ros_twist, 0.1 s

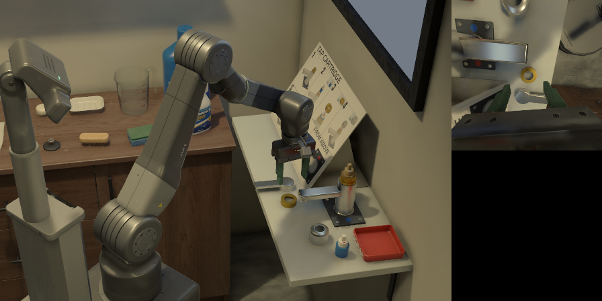R 585 -116 958, 2 -1 -100, -85 53 -2, 63. Base. Camera -775 -910 2183, 64 49 -59, 61 -79 1

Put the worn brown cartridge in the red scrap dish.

twist: {linear: {x: 0.037, y: -0.119, z: 0.187}, angular: {x: -0.72, y: -0.36, z: 1.36}}
gripper: {position: 0.063}
cmd_vel: {linear: {x: 0.000, y: 0.000}, angular: {z: 0.00}}
